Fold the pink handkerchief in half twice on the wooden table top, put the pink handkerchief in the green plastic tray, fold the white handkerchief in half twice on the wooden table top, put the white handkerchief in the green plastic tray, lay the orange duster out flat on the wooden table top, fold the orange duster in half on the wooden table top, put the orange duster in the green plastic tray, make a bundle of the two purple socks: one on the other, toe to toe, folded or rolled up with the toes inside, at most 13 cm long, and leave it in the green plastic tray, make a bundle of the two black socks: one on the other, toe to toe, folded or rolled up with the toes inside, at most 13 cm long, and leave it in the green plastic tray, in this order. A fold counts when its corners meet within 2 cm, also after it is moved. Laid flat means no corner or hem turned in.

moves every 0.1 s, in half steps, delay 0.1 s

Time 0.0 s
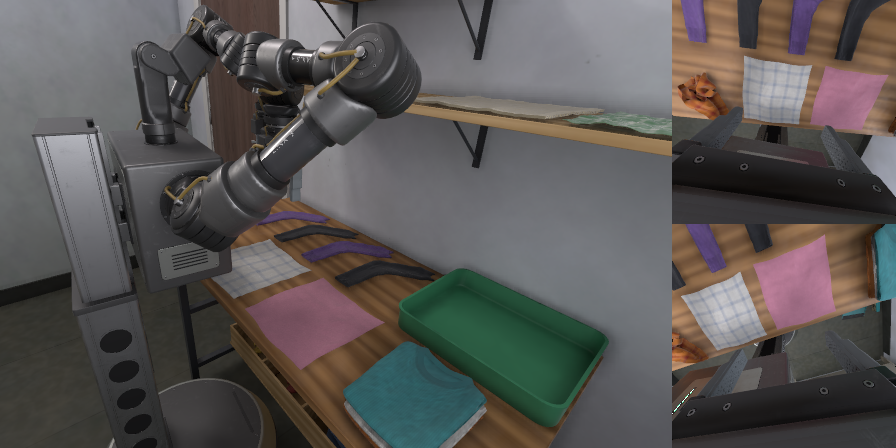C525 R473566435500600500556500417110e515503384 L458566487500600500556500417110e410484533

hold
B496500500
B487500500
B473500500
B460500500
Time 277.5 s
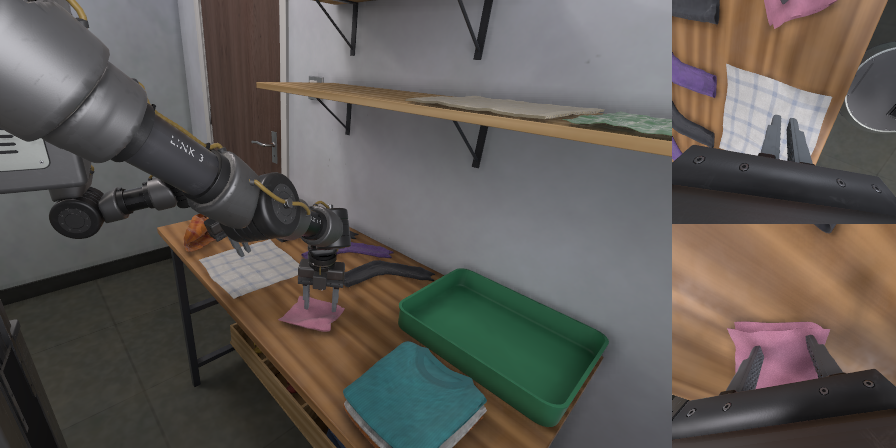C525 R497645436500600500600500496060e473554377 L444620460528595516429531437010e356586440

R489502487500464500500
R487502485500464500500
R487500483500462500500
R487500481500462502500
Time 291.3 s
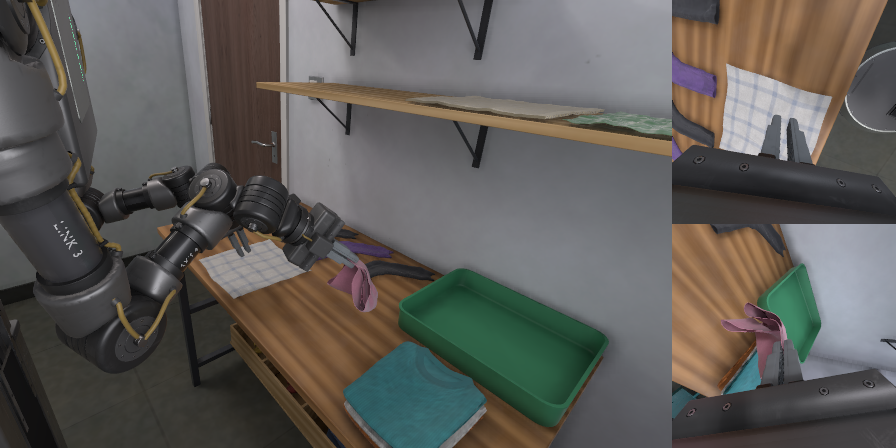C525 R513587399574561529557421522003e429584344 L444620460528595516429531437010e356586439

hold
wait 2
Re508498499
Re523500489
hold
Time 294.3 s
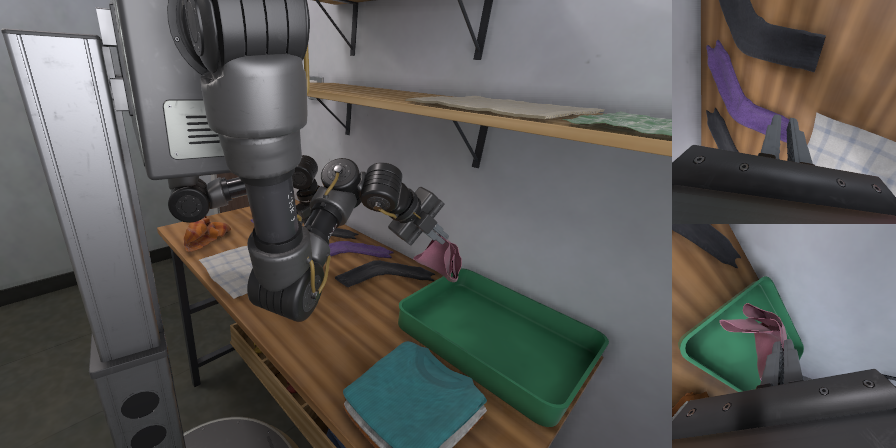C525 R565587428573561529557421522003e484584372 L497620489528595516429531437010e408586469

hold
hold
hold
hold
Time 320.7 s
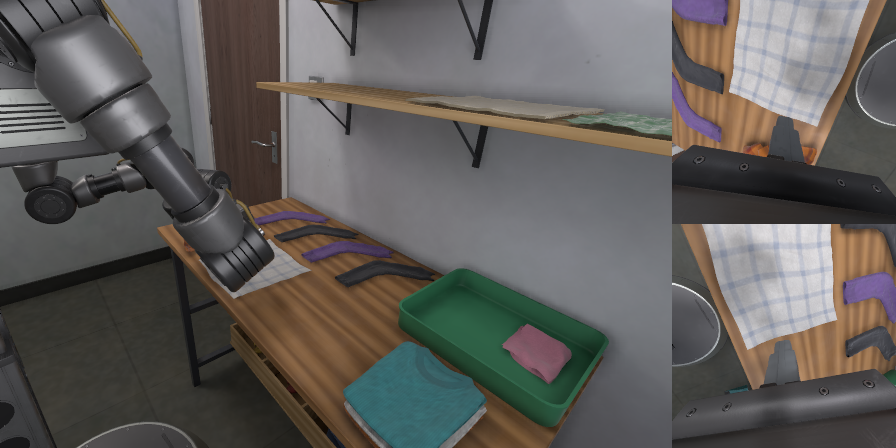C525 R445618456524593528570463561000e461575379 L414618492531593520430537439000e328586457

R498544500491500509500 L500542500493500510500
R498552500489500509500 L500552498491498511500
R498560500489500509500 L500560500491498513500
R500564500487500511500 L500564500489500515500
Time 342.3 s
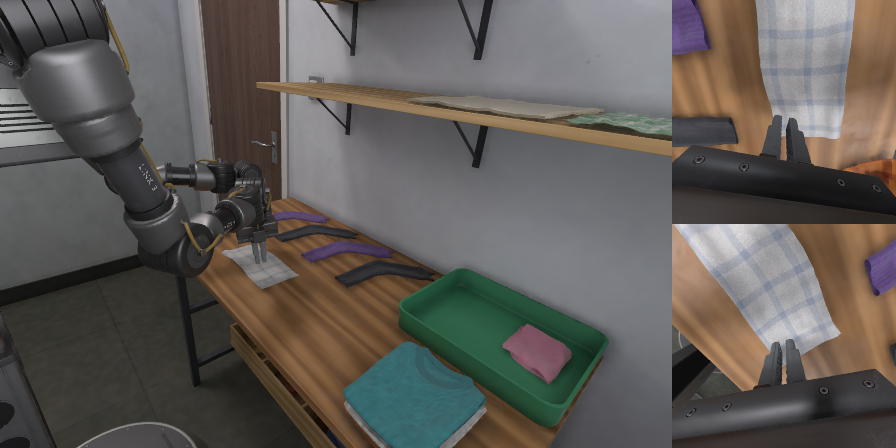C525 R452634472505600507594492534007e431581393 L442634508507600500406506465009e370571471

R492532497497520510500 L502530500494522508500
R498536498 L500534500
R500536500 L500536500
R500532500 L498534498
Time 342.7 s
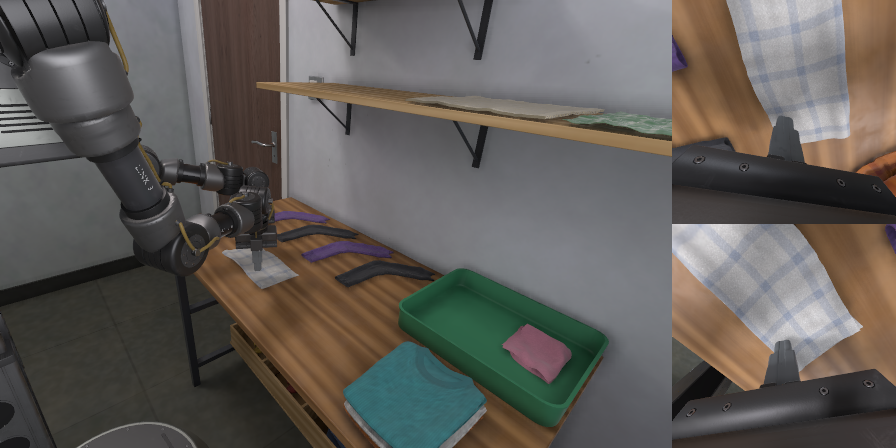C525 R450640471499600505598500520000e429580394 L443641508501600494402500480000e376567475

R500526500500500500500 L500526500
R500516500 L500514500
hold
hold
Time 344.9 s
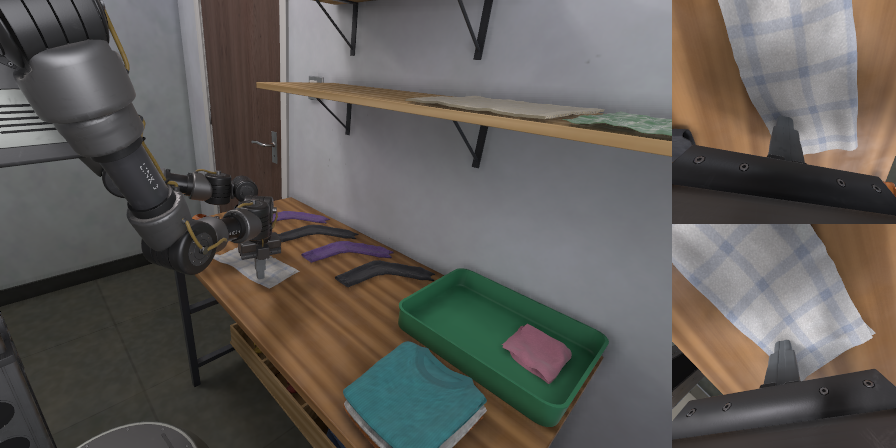C525 R452646470498600505589500545000e432580395 L436646503503600496411500455000e367573471

R506502498500476500500 L477504483498474500500e471518486
R508502501500474500500 L475504482500474500500e469518488
R508502503500472500500 L473504480500472502500e467518486
R508502505500470500500 L473504478498470502500e469516482
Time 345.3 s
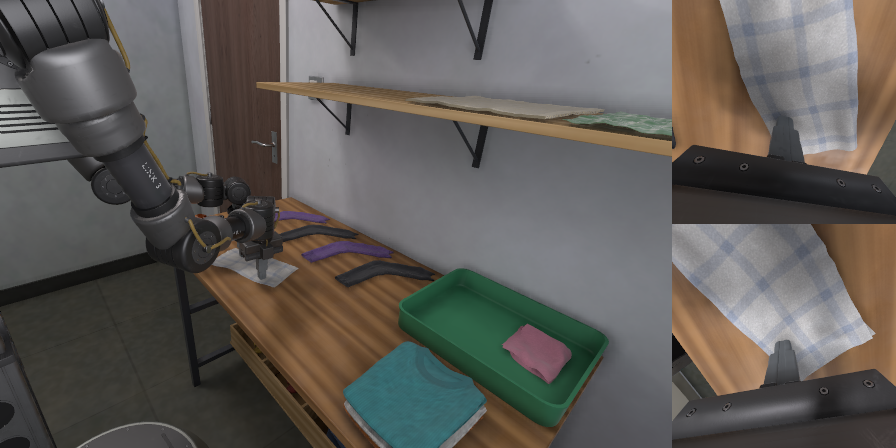C525 R453646470497600504578500562000e434579396 L431646499504600496421501438000e361577467

R506502504500470500500 L475504476498468502500
R506502504500468500500 L476504474500468500500
R506502506500466500500 L476504472500466500500
R507502508500466500500 L474504472500464500500
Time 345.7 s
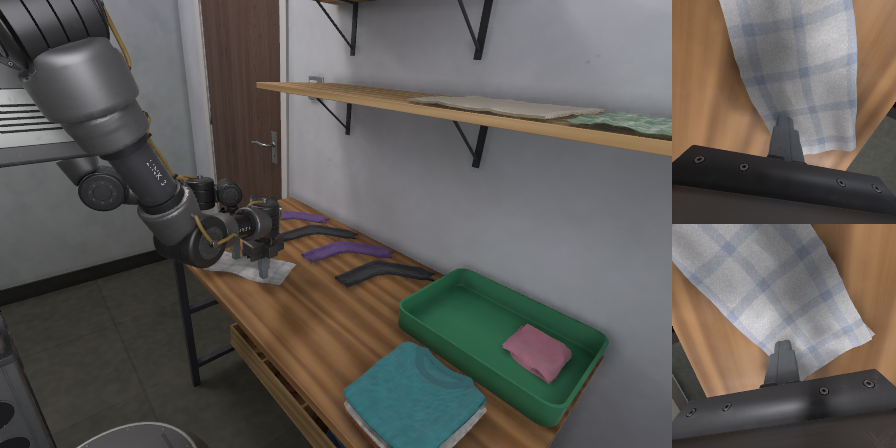C525 R454646471496600504565500576000e436578398 L427646495505600497435501424000e356580464

R505502510500464500500 L476504472498464502500
R505500512500464500500 L478504471498464502500
R503502514500464500500 L480504469498464502500
R503502514500464500500 L482504469500464500500
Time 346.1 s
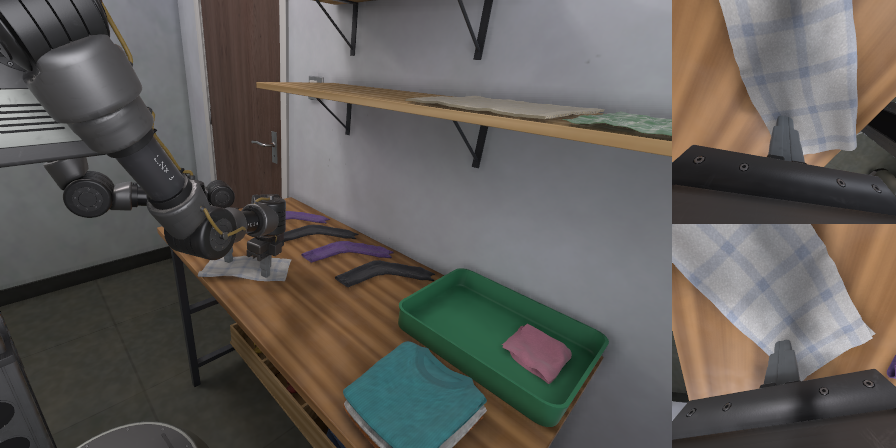C525 R455646473496600502545500589000e440576401 L423646490505600498455500411000e351582459

R501500514500464502500 L484504471500464500500
R501500514500466502500 L486504471500464500500
R499502516500468500500 L488504473498466502500
R499502516500470500500 L488504473498468502500
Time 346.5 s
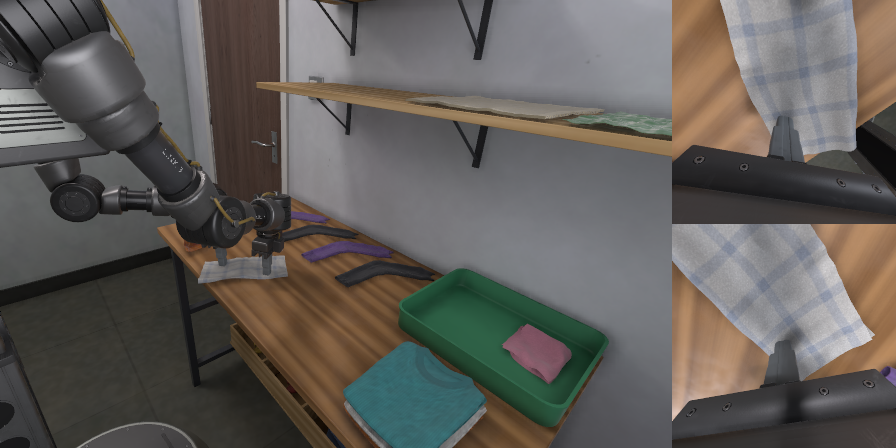C525 R455646476495600501522500598000e444572406 L420646484506600499478501402000e346584455

R499502514500472500500 L490504473498470502500
R497502514500472500500 L492504475500472500500
R497502514500474500500 L495504478500474500500
R497502514500476502500 L495504480500476500500
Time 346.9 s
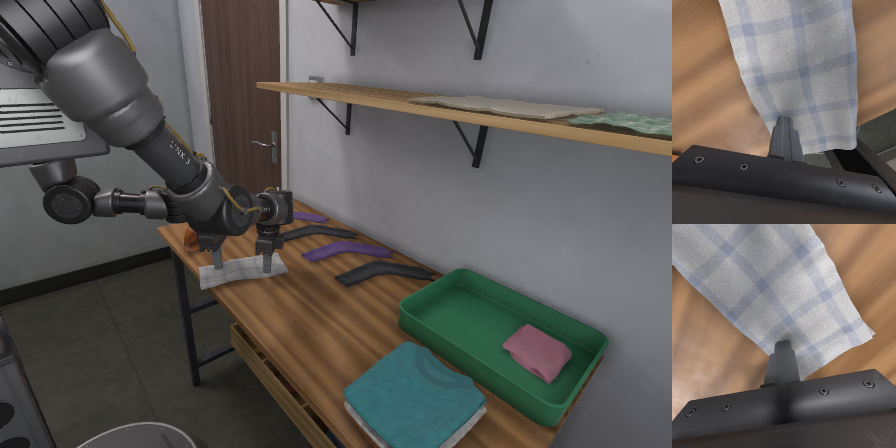C525 R455646479495600500502500600000e447568410 L418646480506600500498500400000e344584454

R497502512500478502500 L497504480498476500500
R495502510502480500500 L497504480498478500500
R495502510502480500500 L499504482498480502500
R495502508500482500500 L499504484500482502500
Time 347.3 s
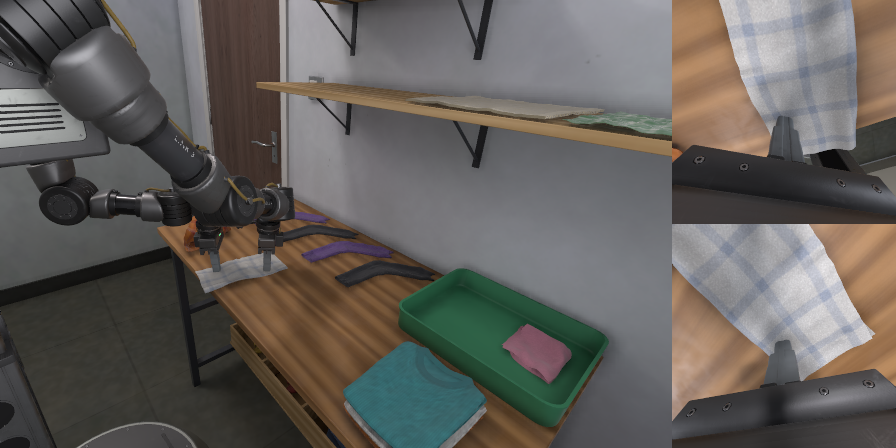C525 R454646481495600500485500599000e449565414 L418646476505600501515500401000e342585453

R497502510500484500500 L499504486500484500500
R497502510500486500500 L499504486500484500500
R497502508500486500500 L499504488498484500500
R496502506500486502500 L501504488498486500500
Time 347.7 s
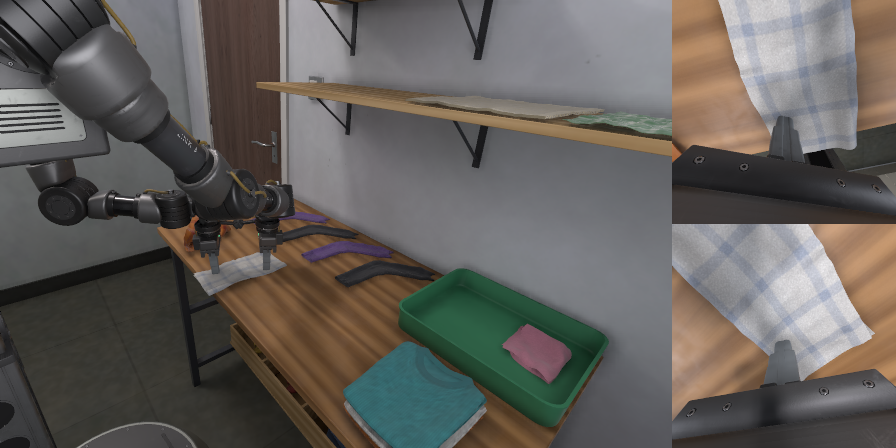C525 R454646483495600499475500597000e449563417 L418646474505600502525500403000e342585452

R498500504500490502500 L501504490500490500500
hold
R500502502
L498504500498500500500
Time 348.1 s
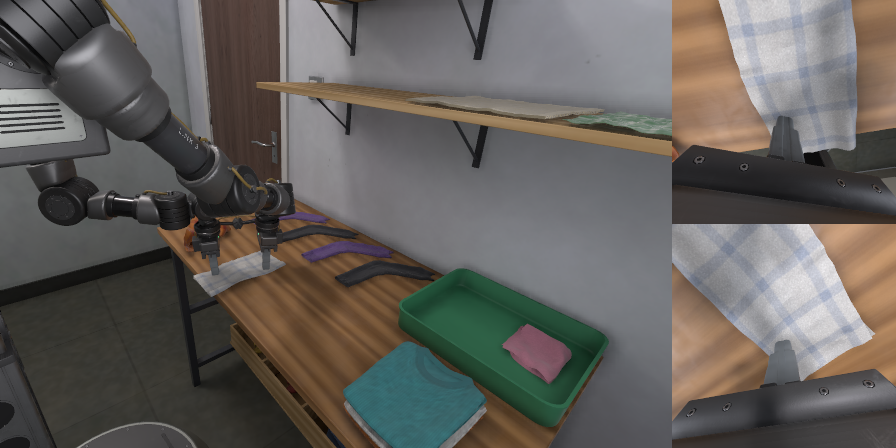C525 R453646483495600498470500595000e449562418 L418646472505600502530501405000e342585452

hold
hold
hold
R498486502 L498488498
R498470500 L498474498
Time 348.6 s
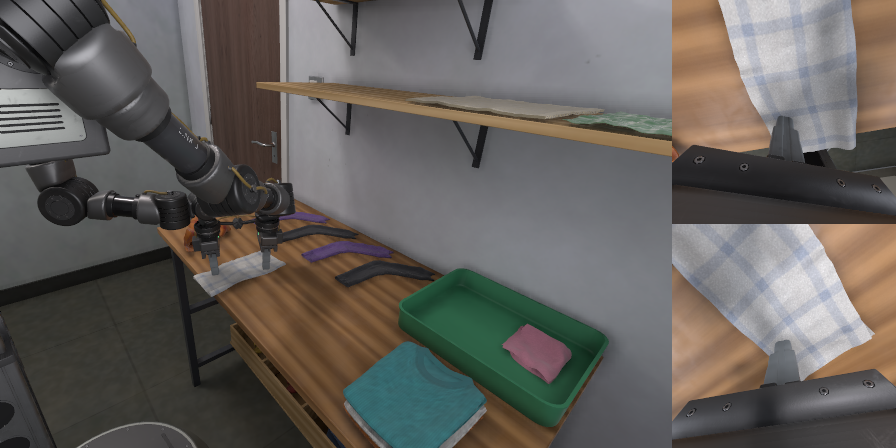C525 R453646483495600498470500595000e449562418 L418646472505600502530500405000e342585452

R500466500500502500500 L500468500500502500500
R500474498500506500500 L500474500500506500500
R498482498500512500500 L500480500500512498500
R498486494502516502510 L498484502502516498510
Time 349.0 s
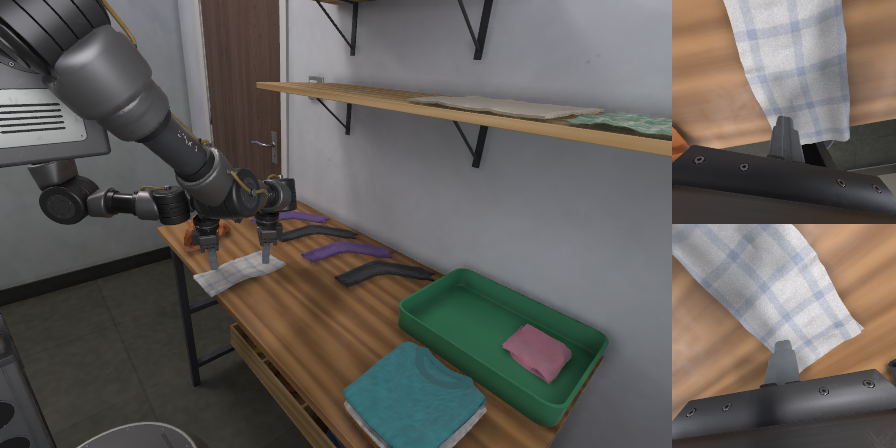C525 R453640483495600499472500596000e449563417 L418640472505600501527500404000e341585455

R497488488502520502507 L494488506502520498507
R495488484502522502500 L494488508502522498500
R491490479500524502500 L492490507500524498500
R490490475500526502500 L491490509502526498505
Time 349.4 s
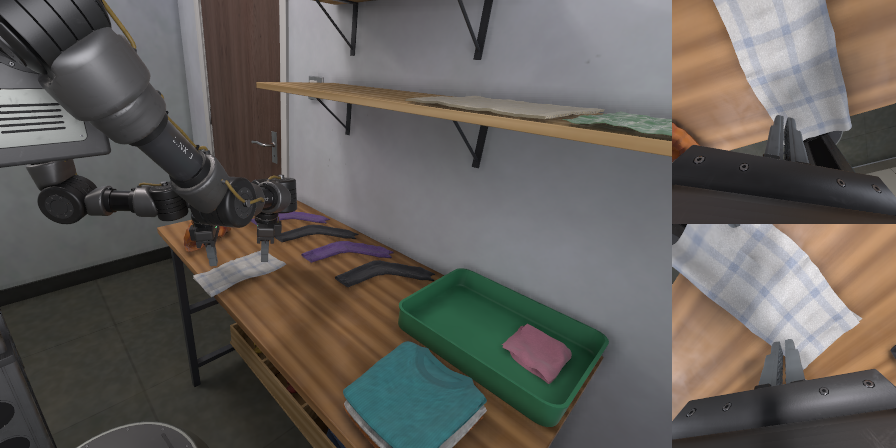C525 R453637481493600501484498599009e447566414 L417638473507600502516501401004e339585456

R486492469502528504505 L489490511502528498500
R486492467502526504500 L489492511502526496500
R490496475500518502500e481514485 L494496508500518498500
Re516494501
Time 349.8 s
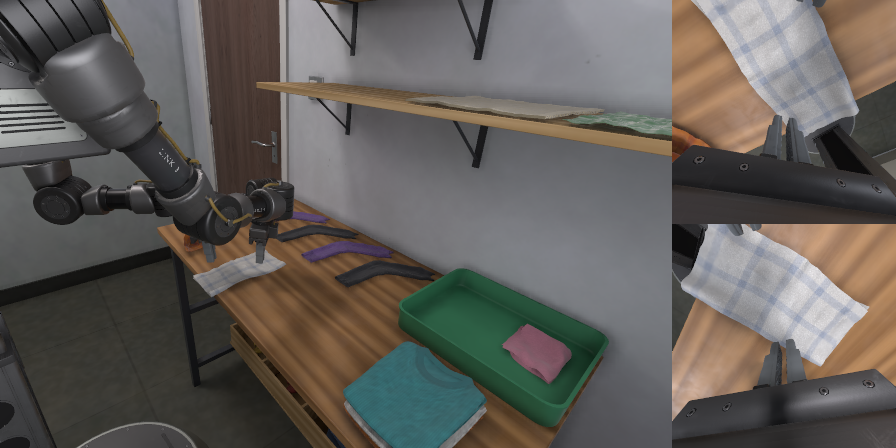C525 R450635476491600503503497600008e440572408 L415636475509600502497502400008e336586455

Re541482511
Re549478511
Re550478509 L500500500
Re550476507
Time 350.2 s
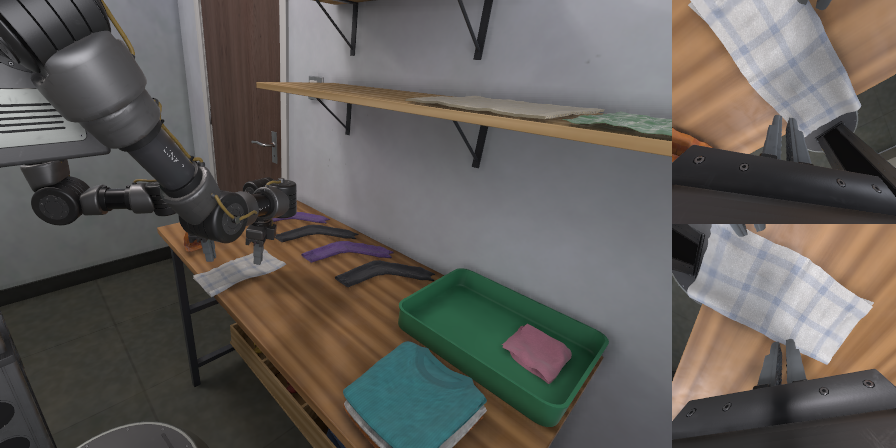C525 R450635475492600503506497600008e445570409 L415636476509600501493502400008e336586455

R500498500e550474507
Re548472507
Re546472507
Re544472507
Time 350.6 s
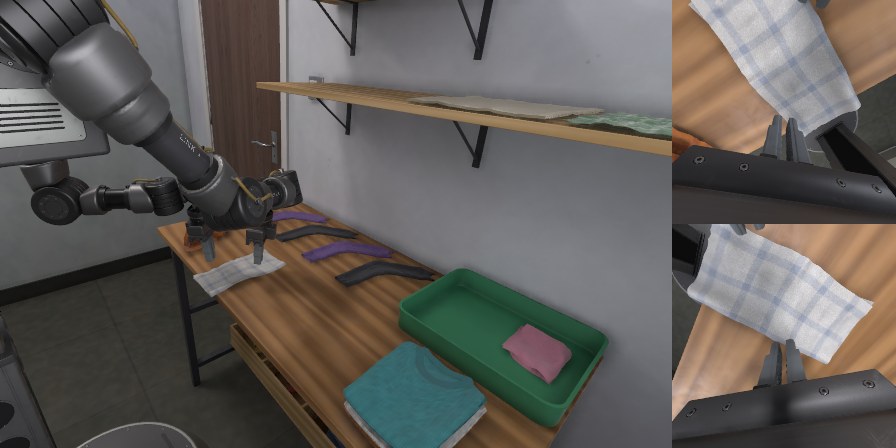C525 R450635474492600503506497600008e455565411 L415636476509600501494502400008e336586455

Re542470509
Re542466509
Re537464510
Re543458515
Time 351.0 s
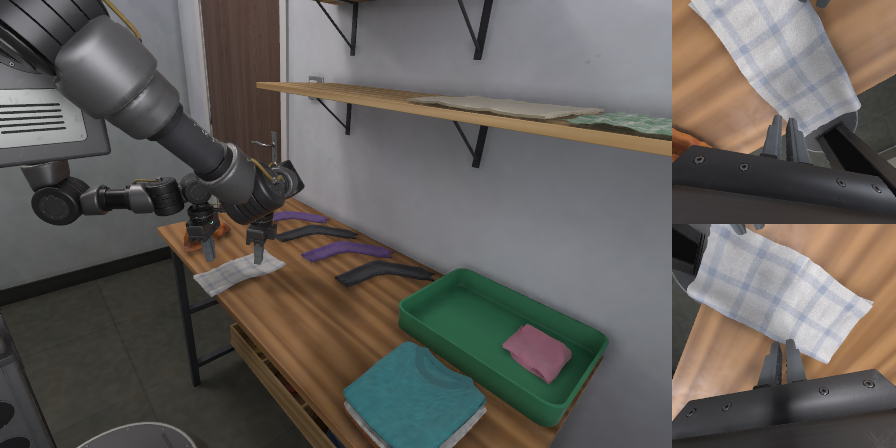C525 R450635475492600503506497600008e462559412 L415636476509600501494502400008e336586455

Re543452517
Re531460516
Re529458518
Re527456520
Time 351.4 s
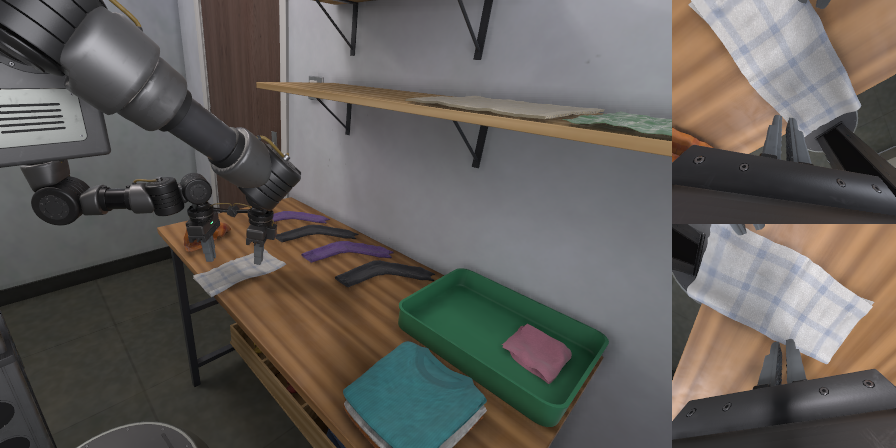C525 R450635474492600503506497600008e470551415 L415636476509600501494502400008e336586455

Re523454521
Re519454523
R495498492502508500500e520470507 L498498504502508498500
R487496477502520502504e523494479 L494496506502520498504
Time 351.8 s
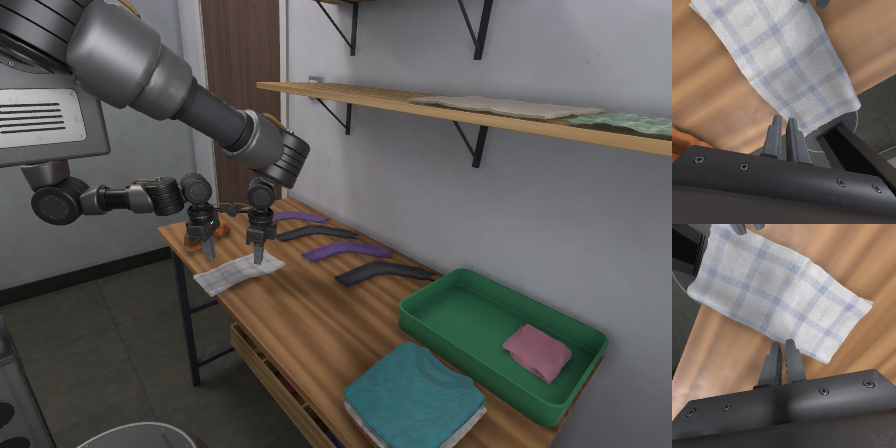C525 R450635474492600503506497600008e474542420 L415636476509600501494502400008e336586455

R480494465504530502500 L492494507504530496500
R476496462506534502505 L494496504506536494507
R476496464510536499500 L496496502508536493500
R474498466512536497504 L496496500509536491504
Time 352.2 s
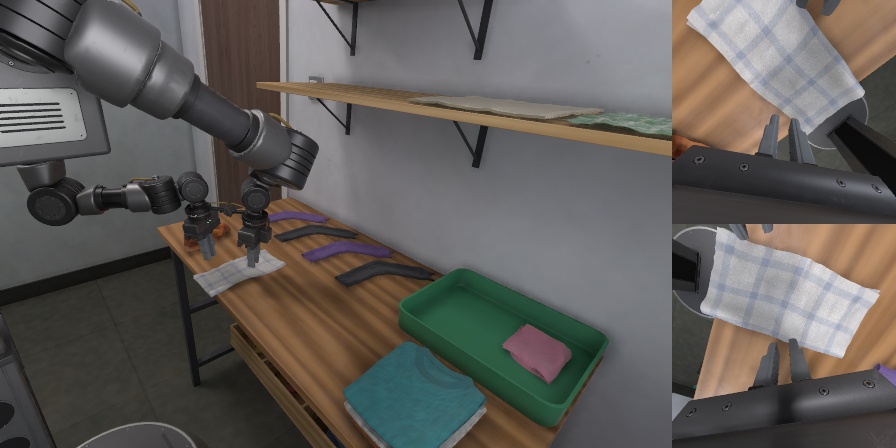C525 R446634469491599507524495597015e479543414 L414635477512599502476505403015e334586453

R470496466514536497500 L496496502511536491500
R466496464514536497503 L494498500511538489503
R466496464514538497500 L494498498511538489500
R466500464514538497503 L492498495511538491504
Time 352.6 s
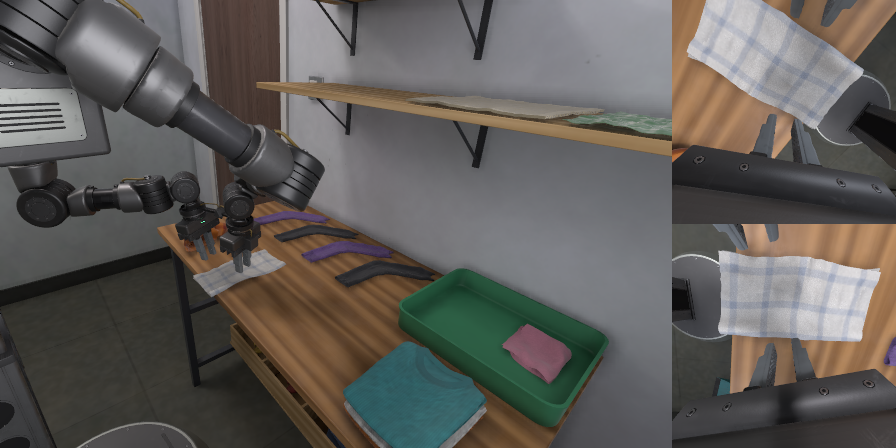C525 R441634462497598518547485587022e482549403 L413634477519598505452514413022e329586451

R466500466516534493500 L492498494513536489500
R466502468519528489504 L492500494515530485503
R462502470521520485500e480532475 L491502489517522481500e439500512
R462502471523514479503e481526483 L487502481522516475503e421496547
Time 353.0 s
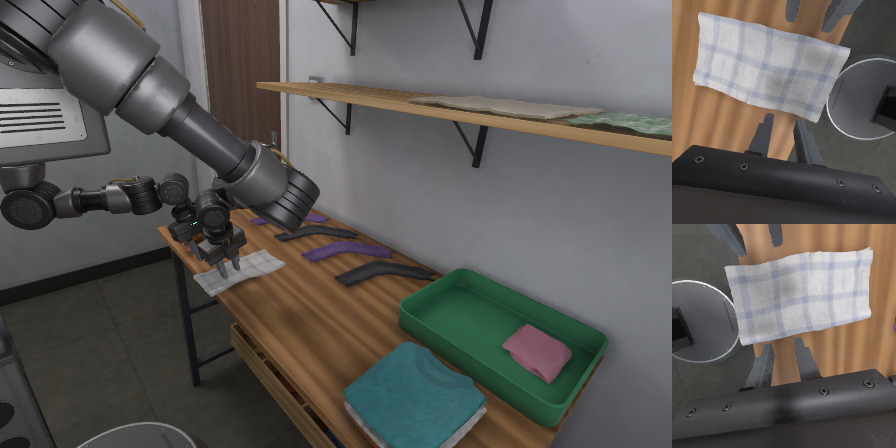C525 R434634455507595529566474571029e479557395 L412634476529595508434526429029e322587448

R463502476524510475500e486514505 L484504471522512473500
R464506474524508475503e486496531 L480506467522510473503
R469506478521506477500 L480508467520508475500
R473508478521506477500 L480508467520508475503e461490522
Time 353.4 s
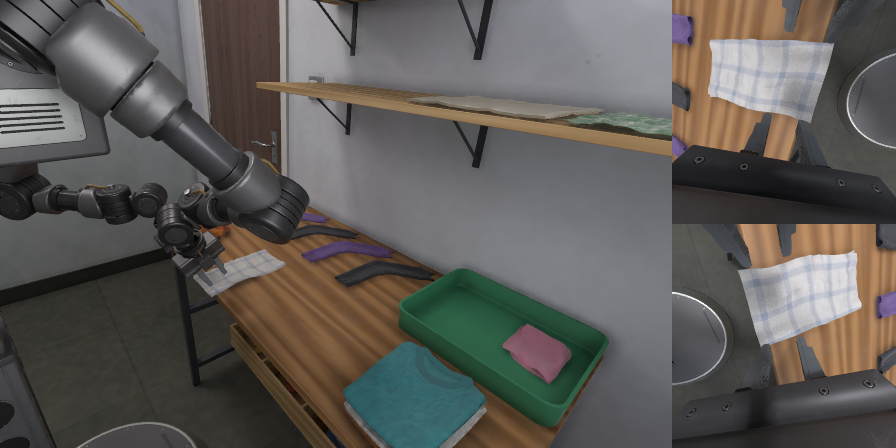C525 R426634449523587543566453559035e476560396 L409635471546587518434547441035e307585460

R475508480519504479500 L482510469517504477500e466494494
R473510480519502479505 L482510471517502479500
R475512482517500481500 L482512473517498481500
R477516484515498483500 L482516473515498483503
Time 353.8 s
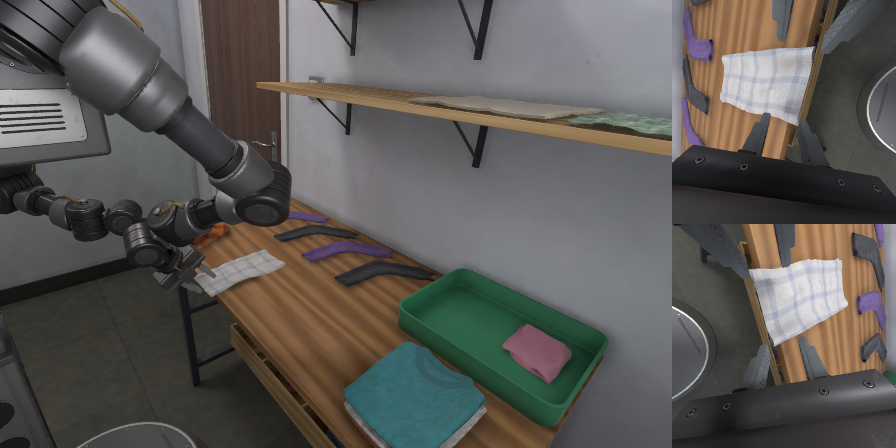C525 R421636445537576554559436549040e467558409 L405637465560576527441564450038e299583461

R481520485513496483500 L485518477515496483500
R485522489511496485500 L489520483513496485500
R490522495509498489500 L493522486511498489500
R496524500507500490503 L498522494509498491500
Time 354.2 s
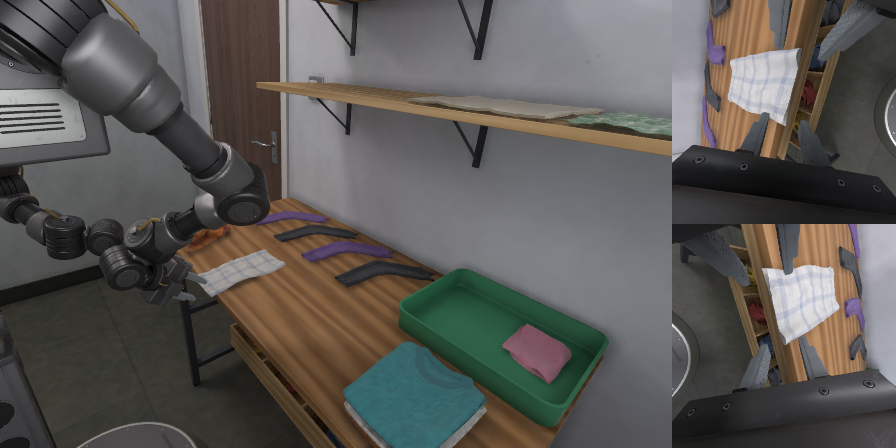C525 R417640442544565562550425543040e456562415 L402640460567565535450575456041e296583454

R504526504504500494500 L506526502
R509530509 L511532509
R511524511 L511526511
hold
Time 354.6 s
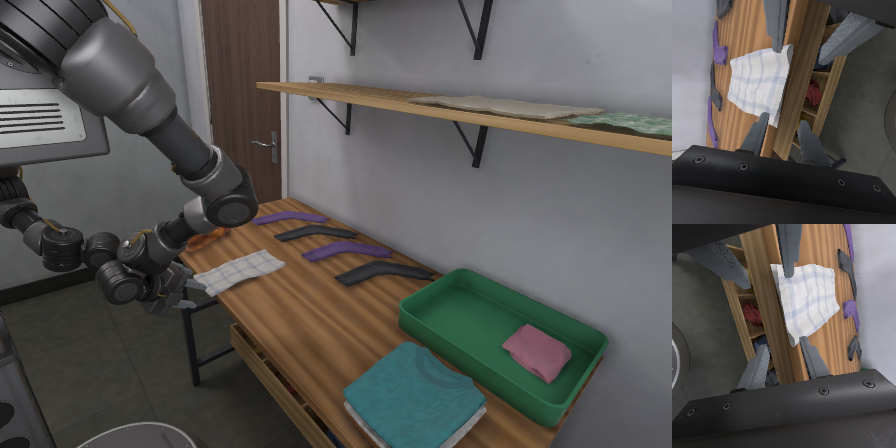C525 R417645443547560565546421540043e450563417 L402645460570561539454579459041e298583452

hold
hold
hold
R502500500 L502500500
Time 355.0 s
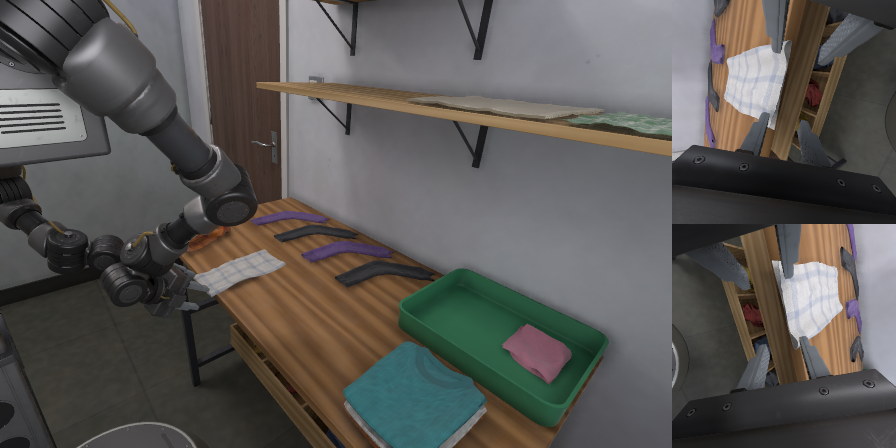C525 R418646444547561564546421541043e449563417 L403647461569561538454579459041e299584452

R506500506 L506500504
R509498511 L509498509
R513496515 L513496513
R517496517 L519496517
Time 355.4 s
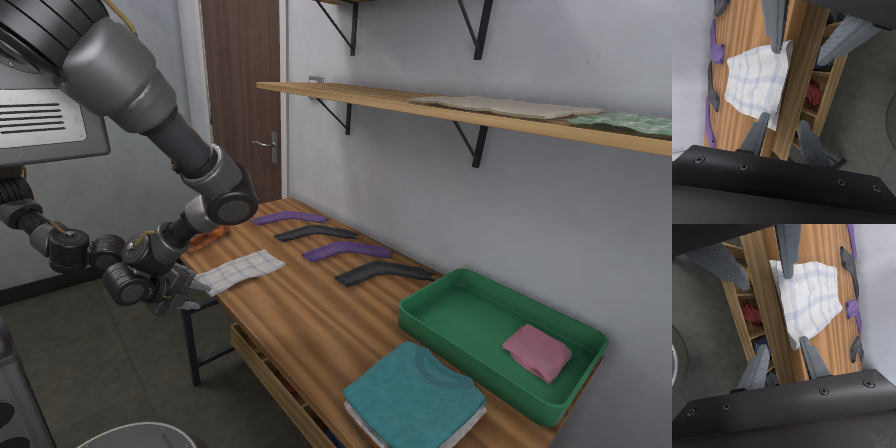C525 R419646445547561564546421541043e450562418 L404647462569561538454579459041e300584453

R525498522 L525498522
R529500524 L528500526
R523500519 L523498519
R515496513 L515496513
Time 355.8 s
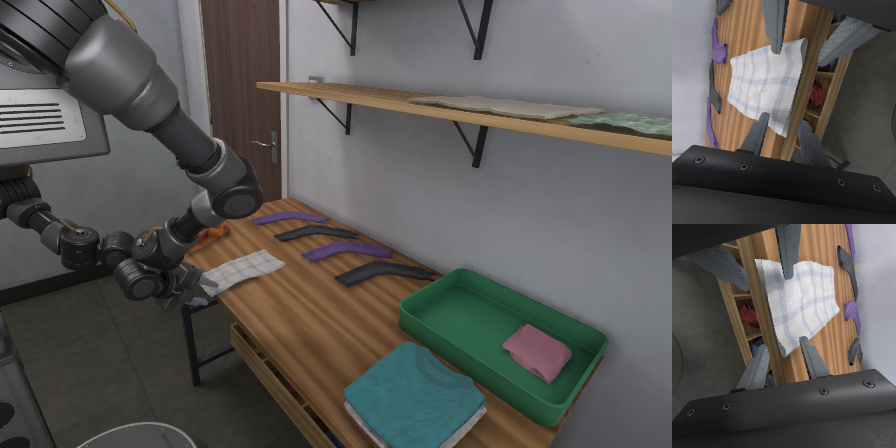C525 R423646449547561564546421541043e452559420 L409647466569561538454579459041e303585455

R506490504 L506490504
R498486500 L500486500
L496490498
R498496500
